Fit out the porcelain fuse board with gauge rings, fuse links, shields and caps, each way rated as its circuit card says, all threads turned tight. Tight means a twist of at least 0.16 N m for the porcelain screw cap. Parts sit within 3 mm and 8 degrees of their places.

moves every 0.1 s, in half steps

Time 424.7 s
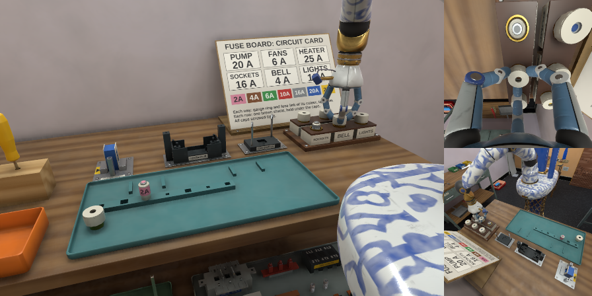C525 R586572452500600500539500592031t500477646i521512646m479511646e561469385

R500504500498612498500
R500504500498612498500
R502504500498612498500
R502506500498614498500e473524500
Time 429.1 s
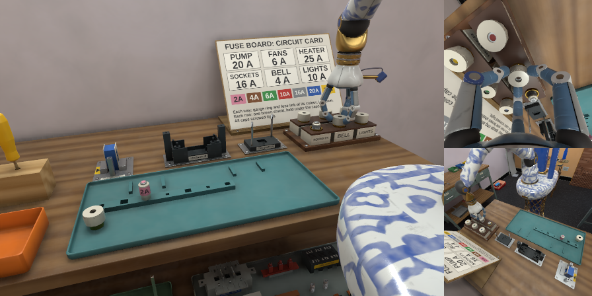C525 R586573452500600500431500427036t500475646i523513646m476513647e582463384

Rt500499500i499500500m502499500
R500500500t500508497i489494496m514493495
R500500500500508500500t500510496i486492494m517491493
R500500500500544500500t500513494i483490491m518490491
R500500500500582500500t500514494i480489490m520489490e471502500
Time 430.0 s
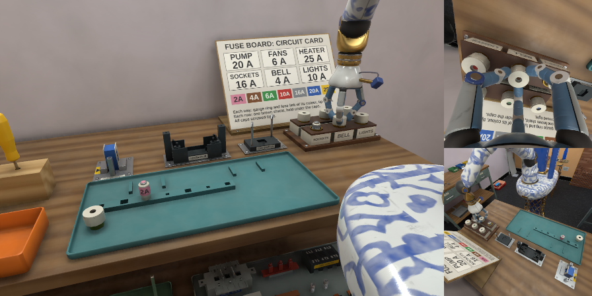C525 R586573452500600500400500507031t500478645i522511646m479512646e575464385

R498502500498606500500
R498502500498606498500m528483482e464512502
R498502500498606498500
R498502500500606500500
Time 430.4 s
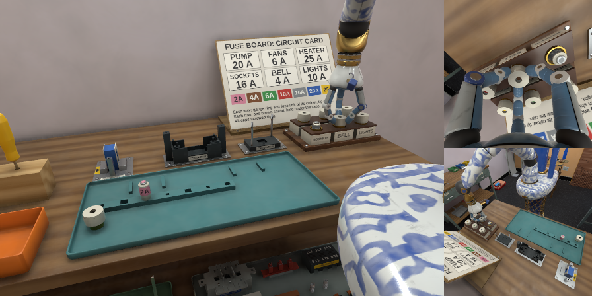C525 R586573452500600500433500574031t500477645i522510645m479512645e568466385

R500502500500606500500
R500502500498608500500
R500502500498606498500e467520501
R500502500498606498500i470489482
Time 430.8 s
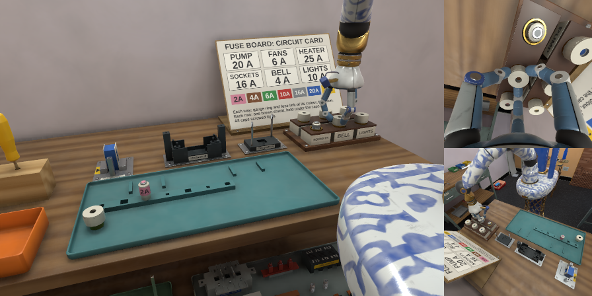C525 R586573452500600500504500600031t500478645i522510645m479512645e562469385

R500504500498606498500
R500504500498608500500
R502504500498606500500
R502504500498606498500e474522502
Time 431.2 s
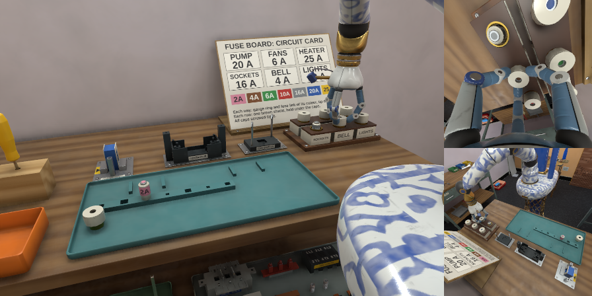C525 R585573452500600500572500569031t500478645i521511645m479512645e558472385

R502504500498606498500
R502504500498606498500
R503504497498606500500
R503504497498606498500i470490483m528483482e478522501
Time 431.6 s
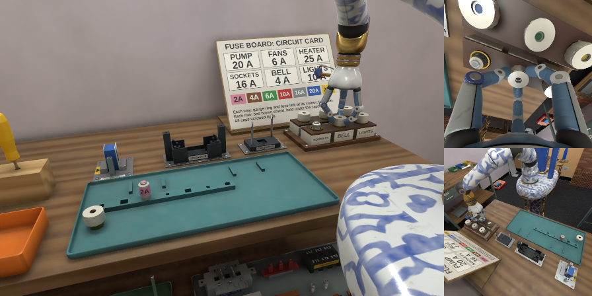C525 R585573452500600500600500500031t500478645i521511645m479512645e553476385

R503506497498608498500
R502506498498606498500
R503506497498598500500
R503506497498584498500i467492483m524480484e486520501
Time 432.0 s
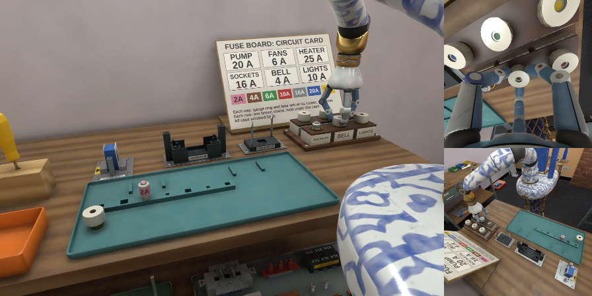C525 R585573452500600500579500439031t500478645i523509645m482514645e549480385

R503504497498552498500m522478484
Ri464498483m519474484
R506504499i463500483m517472484
Ri462501483m517471483
